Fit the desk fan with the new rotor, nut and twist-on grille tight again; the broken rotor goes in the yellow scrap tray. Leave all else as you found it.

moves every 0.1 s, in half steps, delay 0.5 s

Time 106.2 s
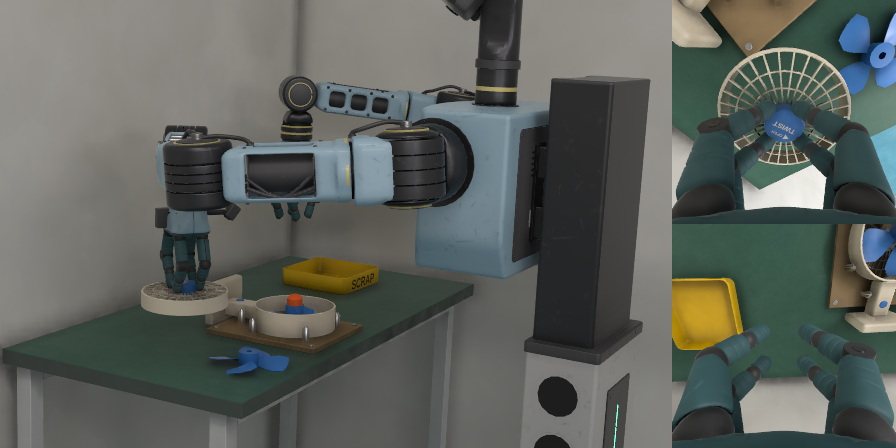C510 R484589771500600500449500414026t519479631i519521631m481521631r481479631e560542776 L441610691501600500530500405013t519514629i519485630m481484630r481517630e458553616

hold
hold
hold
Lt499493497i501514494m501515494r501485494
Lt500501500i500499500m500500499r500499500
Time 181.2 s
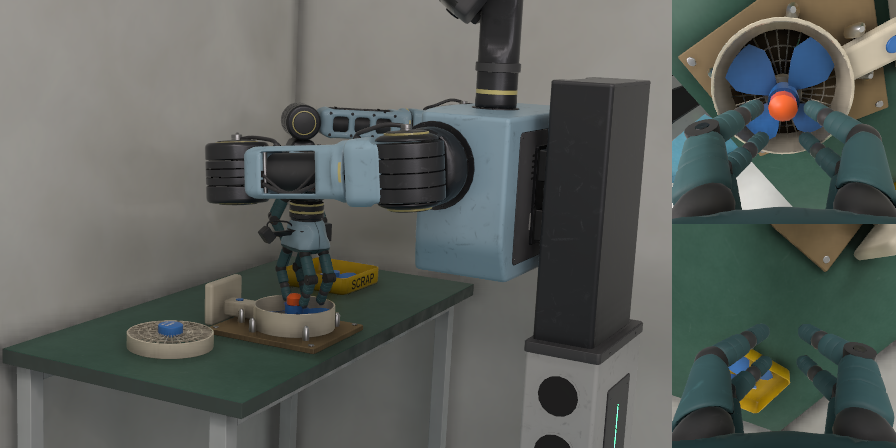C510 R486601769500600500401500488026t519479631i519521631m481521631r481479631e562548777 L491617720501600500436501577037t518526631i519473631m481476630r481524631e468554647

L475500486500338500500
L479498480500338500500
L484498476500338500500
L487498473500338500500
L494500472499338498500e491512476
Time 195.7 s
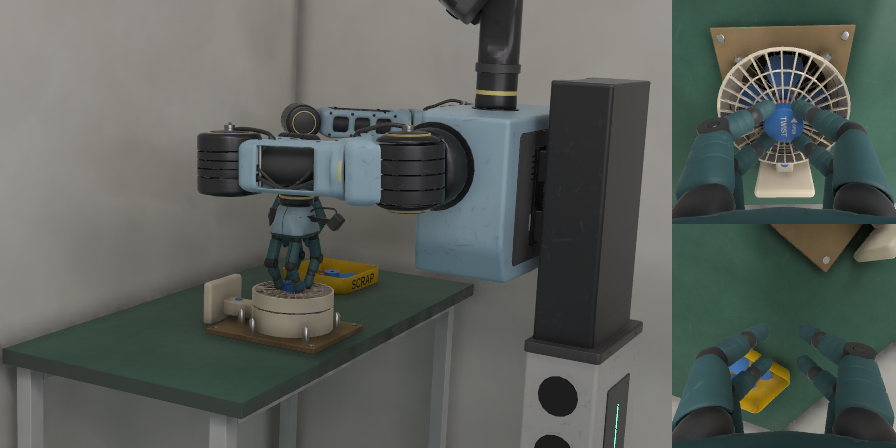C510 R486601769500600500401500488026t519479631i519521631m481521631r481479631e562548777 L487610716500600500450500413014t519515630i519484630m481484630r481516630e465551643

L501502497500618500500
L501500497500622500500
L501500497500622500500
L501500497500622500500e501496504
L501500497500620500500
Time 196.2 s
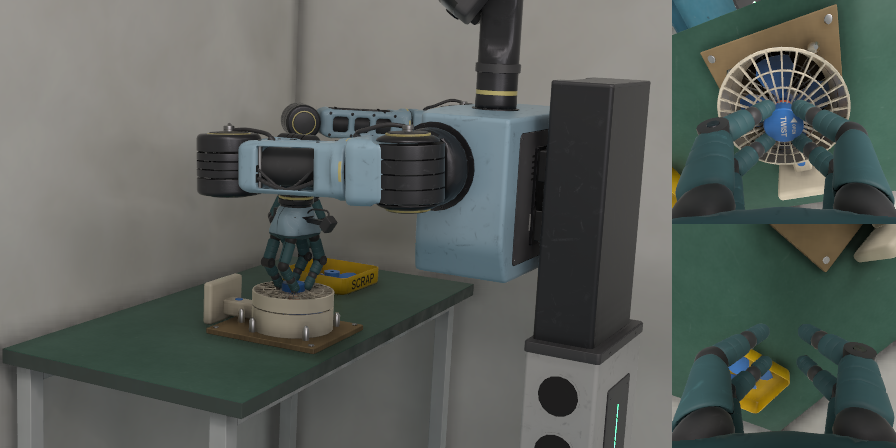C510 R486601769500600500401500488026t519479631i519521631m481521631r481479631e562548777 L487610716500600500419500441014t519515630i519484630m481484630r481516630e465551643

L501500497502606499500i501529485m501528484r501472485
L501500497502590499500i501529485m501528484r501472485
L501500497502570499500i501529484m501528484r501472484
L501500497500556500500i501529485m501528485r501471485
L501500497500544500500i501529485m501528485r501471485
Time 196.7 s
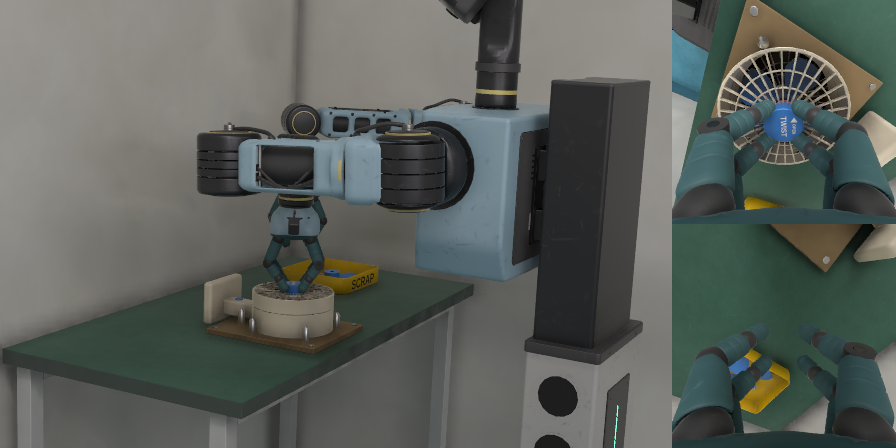C510 R486601769500600500401500488026t519479631i519521631m481521631r481479631e562548777 L487611716500600500400501509014t519515630i519484630m481484630r481516630e465551643

L501500497500534500500i501529485m501528485r501471485
Li501529484m501526485r501471484
Li501529484m501525485r501471484
Lt497484493i502529484m502525486r502471484
Li502529485m502525486r502471484
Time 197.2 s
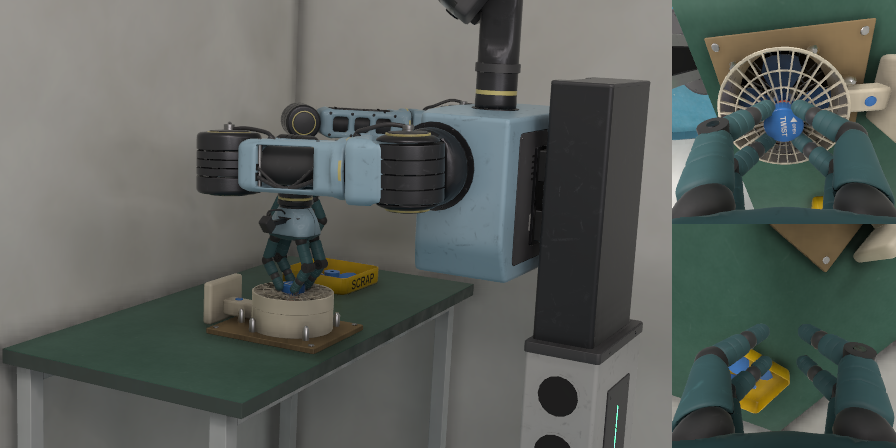C510 R486601769500600500401500488026t519479631i519521631m481521631r481479631e562548777 L487611716501600500421501561014t520514630i519484630m481486630r481516630e465551643

Li502529485m502525486r502472484
Li502529485m502525486r502472484
Rt500494500i500506500m500506500r500494500 Lt498488495i502522489m502519490r502478489
Rt500482500i500518500m500518500r500482500 L499500498503506501500t499496498i501508497m501507497r501492497
Rt500474500i500527500m500527500r500473500 Lt500501500i500499500m500499500r500501500
Lt500503500i500497500m500497500r500503500
Rm500513499 L499496496t499505500i500496500m500495500r500505500
L499476496500502500500t498520501i500483501m500480501r500518501
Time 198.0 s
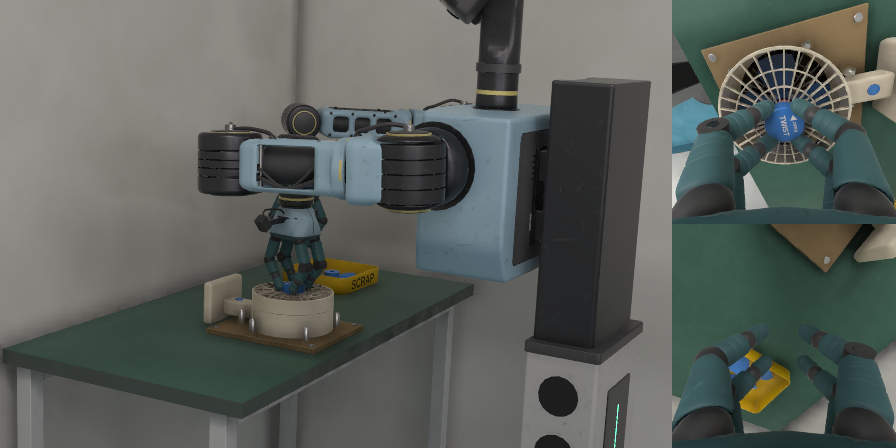C510 R486601769500600500401500488026t519479631i519521631m481521631r481479631e562548777 L487611716501600499426501567013t521513629i519484630m481487629r481515630e465551643

L498450494t498535500i500467500m500464500r500530501
Re498500501 L493414483t498531500m500465499e493456488
L485394467t499516500i500484500m500481500e487450473
L470398439t499503501m500495500e477448440
L455420410
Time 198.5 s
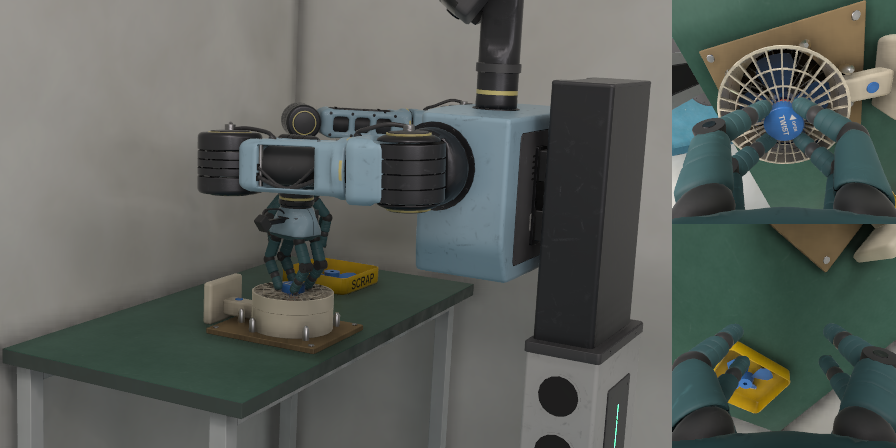C510 R486601769500600500401500488079t519452631i519547631m481547631r481453631e562548777 L487611716500600500427500569023t521518630i519479630m481482630r481520630e465550643

L439450386i500501500
L432474374
L430488370
L434498373
L441500388e496502384
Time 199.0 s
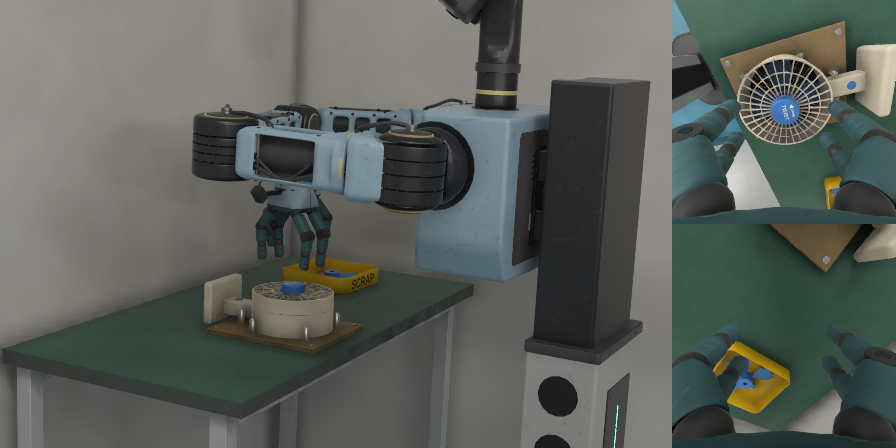C510 R486601769500600500401500488081t519452631i519549631m481549631r481452631e562548777 L485596713500600500427500569083t519550631i519451631m481450631r481547631e463543639

L453500407e502500405
L469500437e503500437
hold
hold
hold
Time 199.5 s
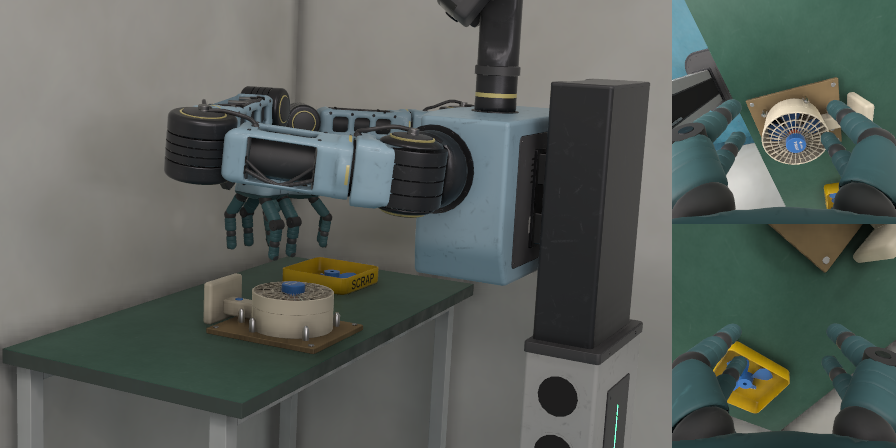C510 R486601769500600500401500488081t519452631i519549631m481549631r481452631e562548777 L471590688500600501428500569081t519549632i519451631m481451631r481548631e457542610

hold
hold
hold
hold
hold
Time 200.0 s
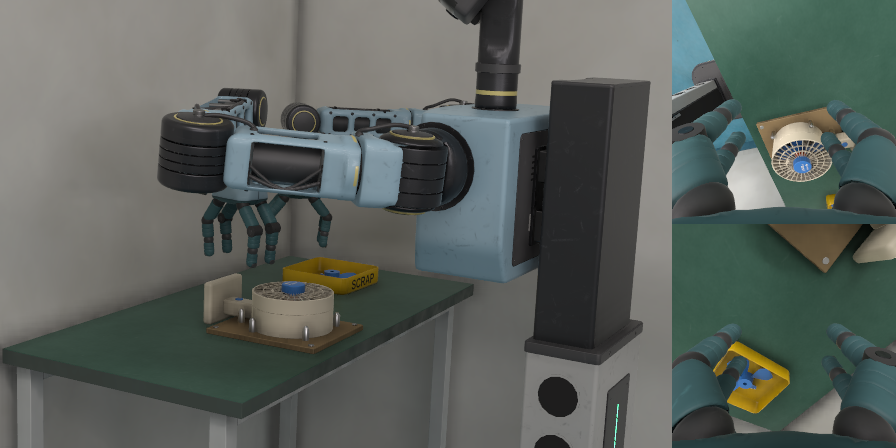C510 R486601769500600500401500488081t519452631i519549631m481549631r481452631e562548777 L466590678500600500428500569081t519549632i519452631m481451631r481548631e458542602

R503498501
hold
L502500499
hold
hold
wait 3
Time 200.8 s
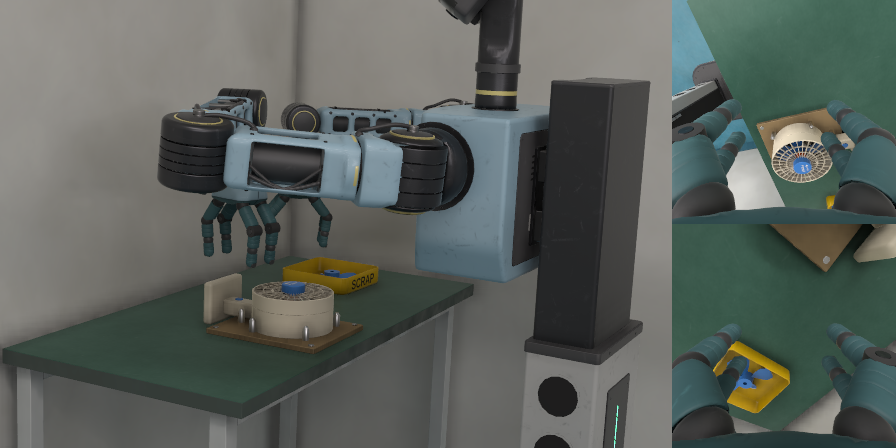C510 R486601769500600500401500488081t519452631i519549631m481549631r481452631e562548777 L466590678500600500427500569081t519549632i519452631m481451631r481548631e458542603

hold
hold
hold
hold
hold
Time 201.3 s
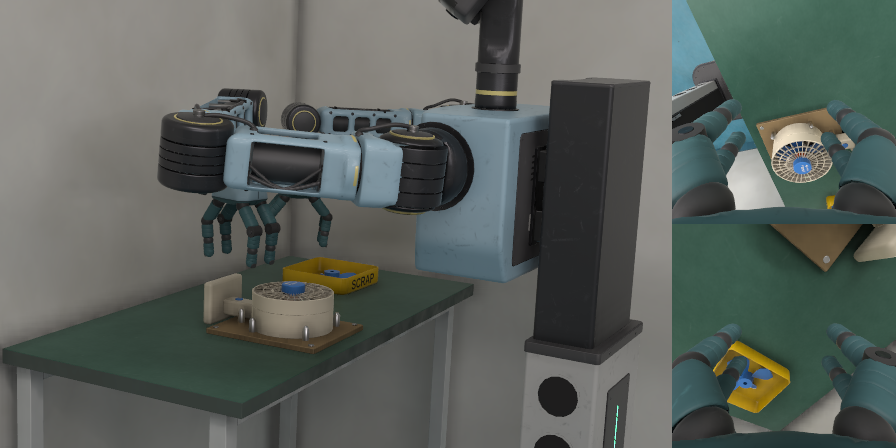C510 R486601769500600500401500488081t519452631i519549631m481549631r481452631e562548777 L466590678500600500427500569081t519549632i519452631m481451631r481548631e458542603

hold
hold
hold
hold
hold
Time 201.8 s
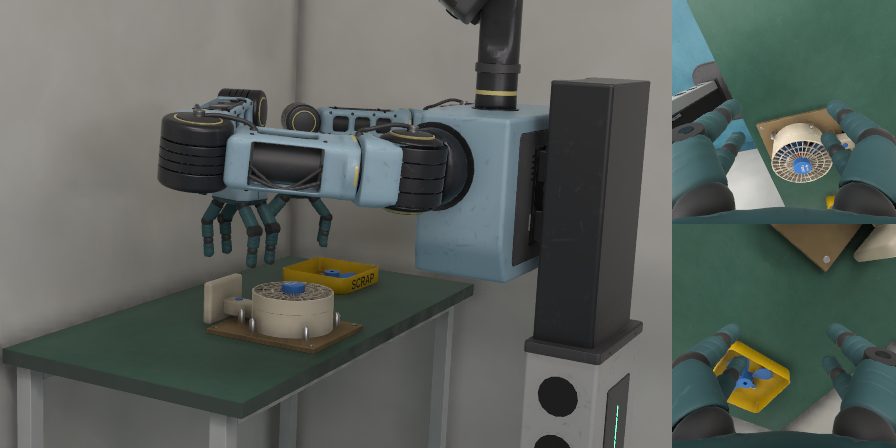C510 R486601769500600500401500488081t519452631i519549631m481549631r481452631e562548777 L466590678500600500427500569081t519549632i519452631m481451631r481548631e458542603

done
